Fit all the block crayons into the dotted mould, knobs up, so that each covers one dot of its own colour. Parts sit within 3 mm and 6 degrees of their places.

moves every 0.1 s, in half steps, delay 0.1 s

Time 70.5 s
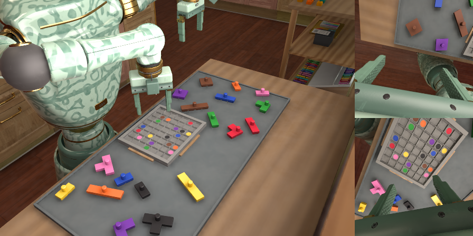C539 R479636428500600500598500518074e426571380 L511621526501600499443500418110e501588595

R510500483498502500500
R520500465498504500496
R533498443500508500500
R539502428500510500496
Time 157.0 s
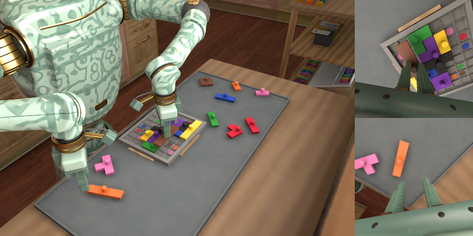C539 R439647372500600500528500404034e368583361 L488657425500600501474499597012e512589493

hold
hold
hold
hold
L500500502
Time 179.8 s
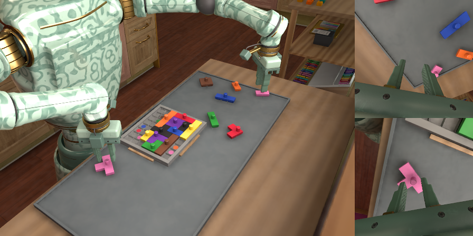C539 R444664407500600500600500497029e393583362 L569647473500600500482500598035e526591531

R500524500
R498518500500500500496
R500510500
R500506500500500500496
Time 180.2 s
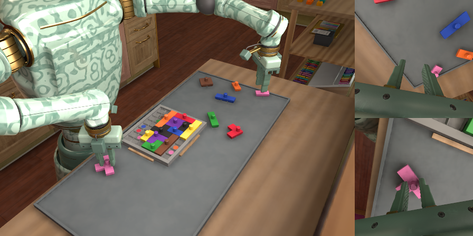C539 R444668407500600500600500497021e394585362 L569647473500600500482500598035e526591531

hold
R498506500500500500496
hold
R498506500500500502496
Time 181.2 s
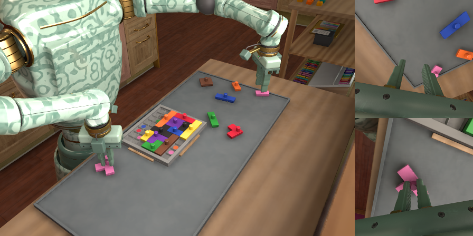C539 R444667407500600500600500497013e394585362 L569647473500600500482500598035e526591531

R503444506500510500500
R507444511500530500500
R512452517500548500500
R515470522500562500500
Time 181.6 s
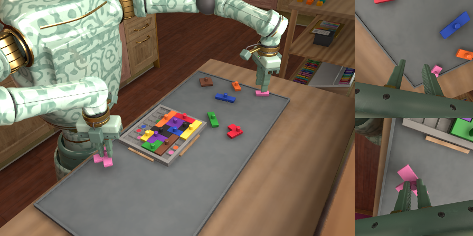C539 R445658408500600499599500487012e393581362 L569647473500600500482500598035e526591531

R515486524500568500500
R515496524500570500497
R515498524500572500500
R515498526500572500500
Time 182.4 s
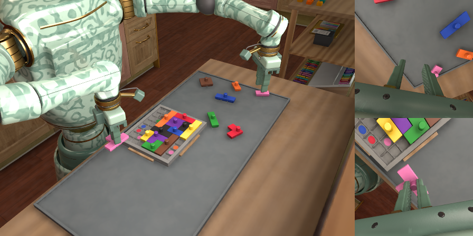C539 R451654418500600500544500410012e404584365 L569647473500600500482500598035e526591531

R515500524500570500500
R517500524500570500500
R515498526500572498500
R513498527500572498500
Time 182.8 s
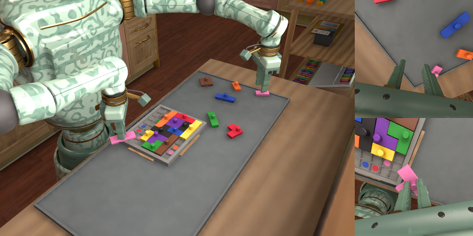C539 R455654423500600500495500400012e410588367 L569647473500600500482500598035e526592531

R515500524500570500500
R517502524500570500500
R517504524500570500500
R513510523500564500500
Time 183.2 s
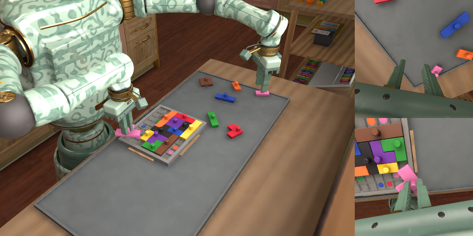C539 R458654428500600500447500415012e416592370 L569647473500600500482500598035e526591531

R510516519500554500500
R506516513500536500500
R503514508500518500500
R500506502500508500500
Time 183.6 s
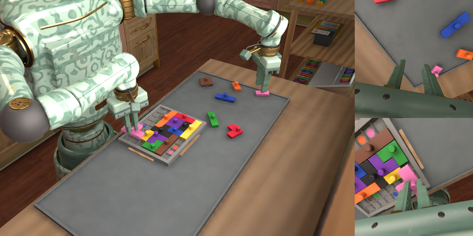C539 R461657432500600500419500442012e420598372 L569647473500600500482500598035e526592531

R500502500
hold
hold
R496508502
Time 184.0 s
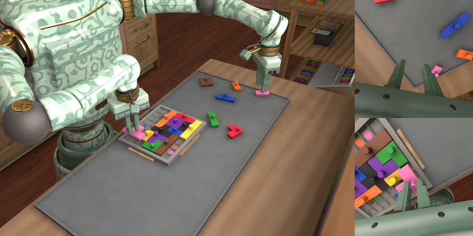C539 R461658432500600500417500445012e420599372 L569647473500600500482500598035e526592531

R494518501
R494524501500498500500
R498524500
R500518500
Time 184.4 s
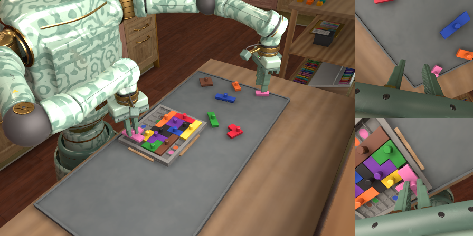C539 R460661432500600500417500444012e420600372 L569647473500600500482500598035e526592531

R500512500
R502508502
R504508501
R502508502
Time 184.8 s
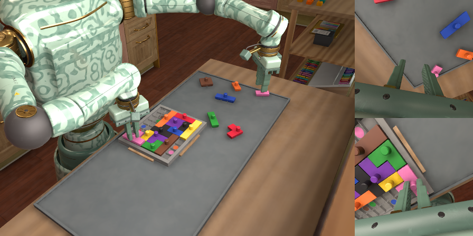C539 R461664432500600500417500444012e420602373 L569647473500600500482500598035e526592531

R498508500
R496506501
hold
hold
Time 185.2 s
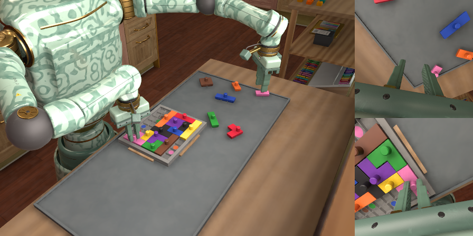C539 R461665432500600500417500444012e420603373 L569647473500600500482500598035e526591531

R498502500500500500506
hold
hold
hold
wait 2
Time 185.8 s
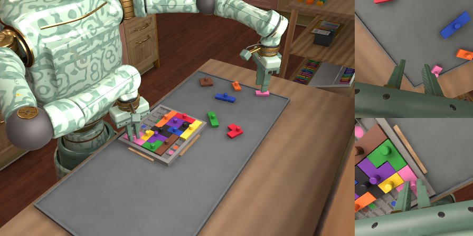C539 R461666432501600500417500444013e420603373 L569647473500600500482500598035e526592531

hold
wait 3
R498482500 L490498487500506500500
R498458498 L478500471500512500500
R495430489 L463504450500518500500
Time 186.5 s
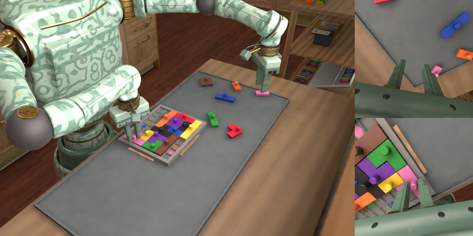C539 R461665432500600500417500444018e420603373 L568647472500600500483500599035e526592531

R489418473500500500516 L454512437500522500500
R477428446 L449520430500526500500e492508455
R466450420 L447530430498528500500e492512453
R459474402 L447536430498526500500
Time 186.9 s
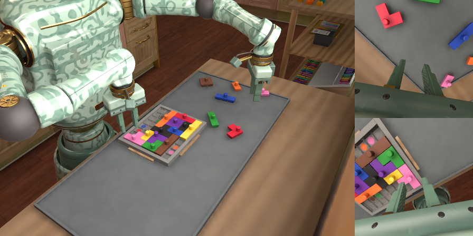C539 R459650426501600500417501444034e414593369 L560650460500600500498500600035e525593523

R459490396 L449540432500526500500
R458500394 L456538437500524498500
R456502395 L461534447498520500500
R456500395 L473524465498512500500
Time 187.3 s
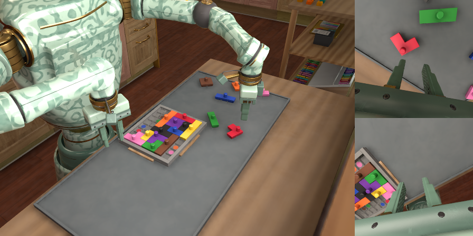C539 R450647405501600500417501444034e392590361 L550658446500600501517499599035e522597513

R457500397 L484516482500506500500
R462500406 L495508493
R468500421
R479498448
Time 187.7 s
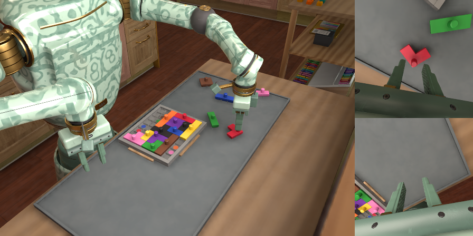C539 R442647384501600501417501444034e373590360 L546662441500600501523499597035e520600508

R489498473
R497498490
hold
R500500500
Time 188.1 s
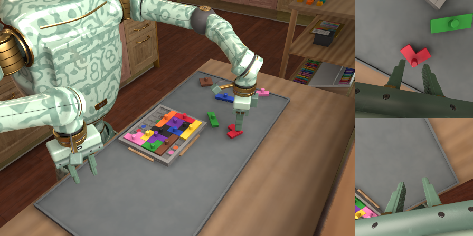C539 R439647377500600500417500444034e368590361 L546662441500600500523500597035e520600508

hold
L498500502500502500496
L498508502
L498518502500500500496
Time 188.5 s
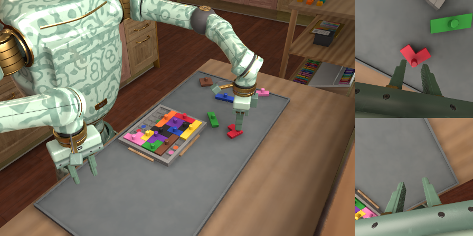C539 R439647377500600500417500444034e368590361 L546662441500600500524500597031e520600508

L498526502
L498524502500500500496
L498518502
L500510500498500500497
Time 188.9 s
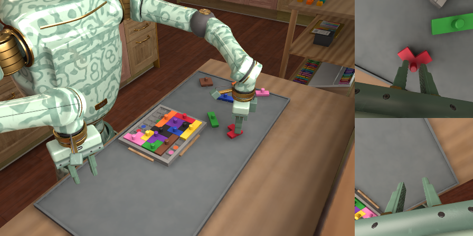C539 R439647377500600500417500444034e368590360 L546667441500600501523500597023e520603508

L500504500
hold
hold
L500504502500500500496
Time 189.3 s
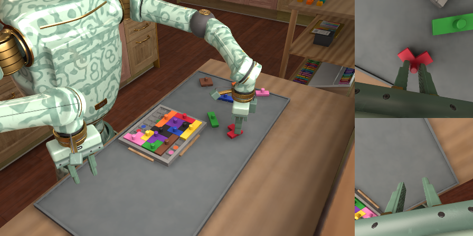C539 R439647377500600500417500444034e368590360 L546667441500600500523500597020e520603508

hold
L500504502500500500496
hold
L500504502502500500497
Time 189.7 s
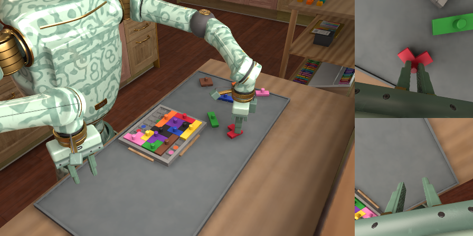C539 R439647377500600500417500444034e368590360 L546667441500600499523501597013e520604508

hold
L500504500500500500497
L500504500500500500497
hold
hold
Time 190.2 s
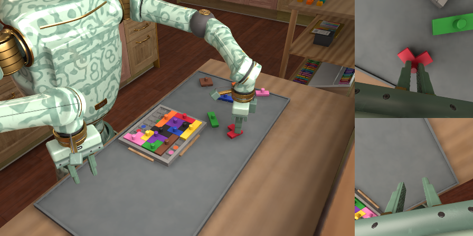C539 R439647377500600500417500444034e368590360 L546667441500600500523500597013e520603508

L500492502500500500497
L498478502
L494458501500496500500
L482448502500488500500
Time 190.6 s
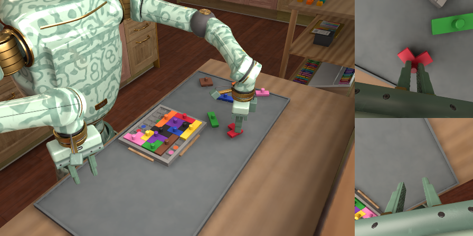C539 R439647377500600500417500444034e368590360 L546666441500600500523500597013e520603509

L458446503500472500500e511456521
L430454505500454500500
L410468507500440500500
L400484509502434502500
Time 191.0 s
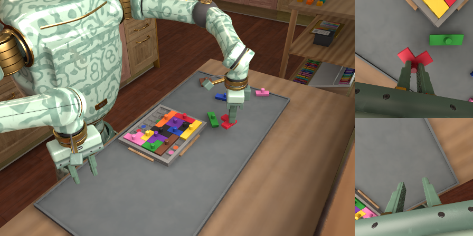C539 R439647377500600500417500444034e368590360 L538656442501600499505500600013e522595512

L396496509502430504500
L396500507502430502500
L396500507500430502500
L396498507500430502500
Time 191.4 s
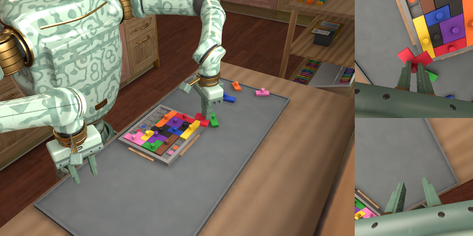C539 R439647377500600500417500444034e368590360 L518654443501600500458500591012e523588514

L398498507502430502500
L398500507502430500500
L396500505502430500500
L398498507500430500500
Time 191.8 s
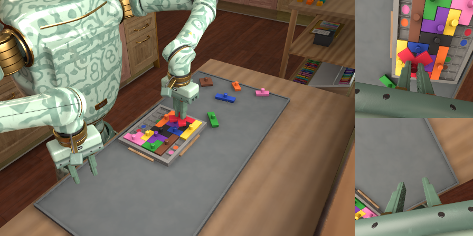C539 R439647377500600500417500444034e368590360 L497654444501600500419501559012e520580510

L398500507500430502500e466452452
L400504507500432502500e459454447
L410510505502438500500e459470445
L424516506502448500500e464482452
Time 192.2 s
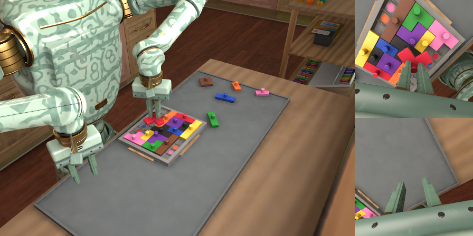C539 R439647377500600500417500444034e368589361 L476654445500600500401501514012e513571500

L448516505500464502500
L472512502498482502500
L488506502
L496502501500498500500
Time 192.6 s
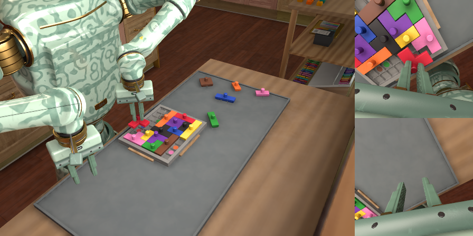C539 R439647377500600500417500444034e368589361 L464657445500600500401500486012e508569492

hold
hold
L500508500
L500518498
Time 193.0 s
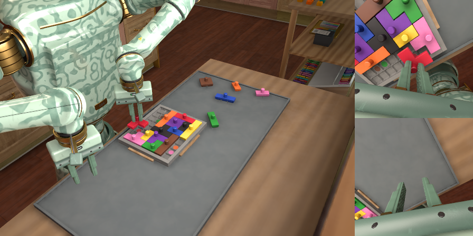C539 R439647377500600500417500444034e368589361 L464658445500600500401500485012e507569492

L498524498
L498522500
L498516502
L500512502
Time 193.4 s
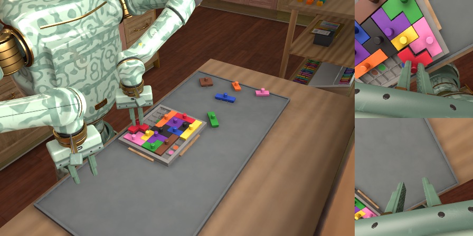C539 R439647377500600500417500444034e368589361 L463662445500600500401500486012e507572490

L502510498
L501508496
L500508498
L498508502
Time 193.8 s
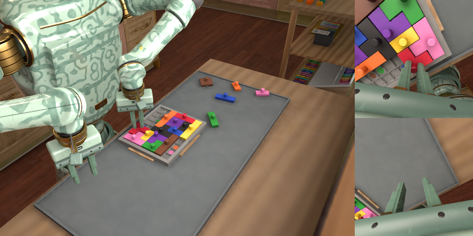C539 R439647377500600500417500444034e368589361 L464665445500600500401500486012e507574490

L498506502
hold
hold
L498502500500500500506
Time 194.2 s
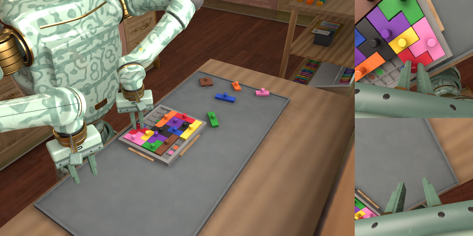C539 R439647377500600500417500444034e368589361 L464666445500600500401500486012e507574489

hold
hold
L500502502
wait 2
L500484502
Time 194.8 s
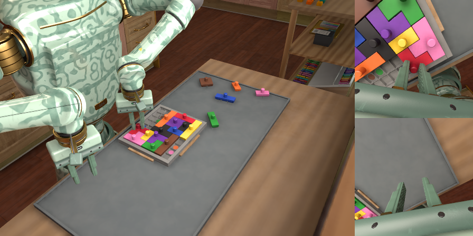C539 R439647377500600500417500444034e368589361 L464666445501600499401500486019e507574489

L500466502
L509454507500502500500
L522454517500502500516
L551468536500502500500
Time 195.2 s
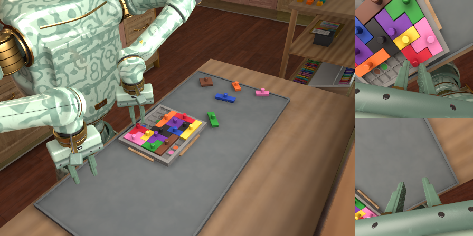C539 R439647377500600500417500444034e368589360 L465659446500600500401500486018e508570491

L574488555502504502500
L589498565500506502500
L593500567500506500500
L595500568
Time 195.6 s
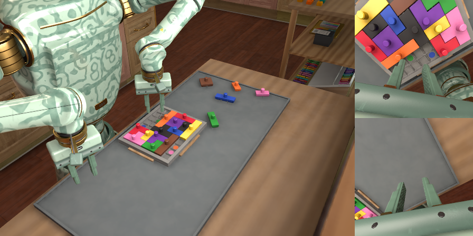C539 R439647377500600500417500444034e368590361 L481656457499600499401499489034e516568507

L595500568502504500500
L595500568500506500500
L597500568500506498500
L597500568502506498500
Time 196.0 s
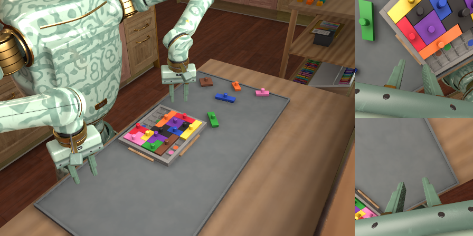C539 R439647377500600500417500444034e368589361 L500656471499600499400499493034e523571531

L597500568
L597500568500504500500
L597500568500506500500
L599500568500506498500
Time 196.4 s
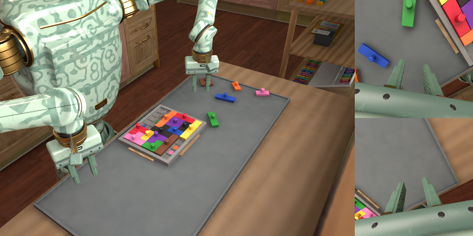C539 R439647377500600500417500444034e368590361 L521656485499600499400499496034e523576551

L597500566502506498500
L597502566
L597506564500504498500
L588516559500504498500
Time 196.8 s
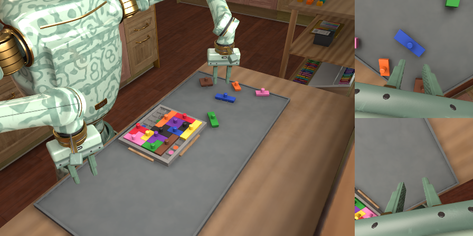C539 R439647377500600500417500444034e368589361 L541657500500600500400500500034e520581565

L575524551500504498500
L551524534
L526518517
L509510507
